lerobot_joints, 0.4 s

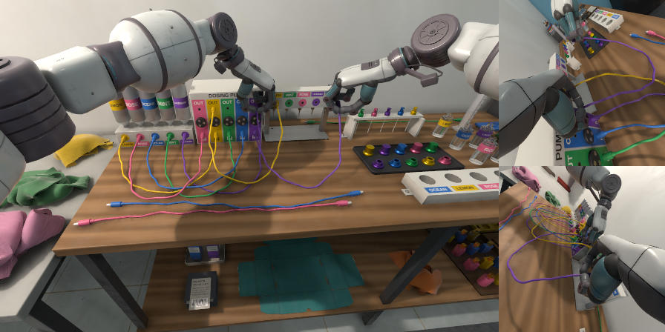R joints 137 60 -99 85 126 -50 -56, 857 -316 962, 25 11 -96, 38 90 20, 0, tips 22 50 133, 29 67 136, 9 55 79. L joints 129 14 -87 55 110 -63 -51, 949 -85 930, 17 4 -98, -8 100 2, 0, tips 26 -47 133, 28 -68 136, 9 -54 89. Torso joints 287. Base. Head -5 38. Camera 260 -7 1249, 78 -6 -62, -8 -100 0
{"right_j1.pos": 137.1, "right_j2.pos": 60.0, "right_j3.pos": -99.0, "right_j4.pos": 85.4, "right_j5.pos": 126.3, "right_j6.pos": -50.2, "right_j7.pos": -56.1, "right_grip.pos": 0, "right_thumb_x.pos": 21.9, "right_thumb_y.pos": 49.8, "right_thumb_z.pos": 132.9, "right_index_x.pos": 28.7, "right_index_y.pos": 67.3, "right_index_z.pos": 136.0, "right_middle_x.pos": 9.0, "right_middle_y.pos": 55.4, "right_middle_z.pos": 79.2, "left_j1.pos": 128.7, "left_j2.pos": 13.6, "left_j3.pos": -87.3, "left_j4.pos": 55.2, "left_j5.pos": 110.3, "left_j6.pos": -62.8, "left_j7.pos": -51.2, "left_grip.pos": 0, "left_thumb_x.pos": 25.9, "left_thumb_y.pos": -47.1, "left_thumb_z.pos": 133.3, "left_index_x.pos": 27.8, "left_index_y.pos": -68.0, "left_index_z.pos": 136.1, "left_middle_x.pos": 9.0, "left_middle_y.pos": -54.4, "left_middle_z.pos": 88.7, "t1.pos": 286.7, "forward.pos": 0.0, "left.pos": 0.0, "turn_left.pos": 0.0, "pan.pos": -4.6, "tilt.pos": 38.2}

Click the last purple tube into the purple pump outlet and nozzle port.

{"right_j1.pos": 145.9, "right_j2.pos": 65.6, "right_j3.pos": -107.7, "right_j4.pos": 96.9, "right_j5.pos": 108.6, "right_j6.pos": -43.6, "right_j7.pos": -26.9, "right_grip.pos": 0, "right_thumb_x.pos": 28.7, "right_thumb_y.pos": 75.9, "right_thumb_z.pos": 116.0, "right_index_x.pos": 33.5, "right_index_y.pos": 42.3, "right_index_z.pos": 117.1, "right_middle_x.pos": 8.9, "right_middle_y.pos": 55.3, "right_middle_z.pos": 79.3, "left_j1.pos": 129.4, "left_j2.pos": 14.5, "left_j3.pos": -88.6, "left_j4.pos": 57.4, "left_j5.pos": 111.0, "left_j6.pos": -62.1, "left_j7.pos": -49.8, "left_grip.pos": 2, "left_thumb_x.pos": 24.0, "left_thumb_y.pos": -41.0, "left_thumb_z.pos": 133.2, "left_index_x.pos": 26.5, "left_index_y.pos": -74.8, "left_index_z.pos": 135.4, "left_middle_x.pos": 8.5, "left_middle_y.pos": -54.4, "left_middle_z.pos": 92.3, "t1.pos": 286.4, "forward.pos": 0.2, "left.pos": 0.0, "turn_left.pos": 0.0, "pan.pos": -4.5, "tilt.pos": 38.2}
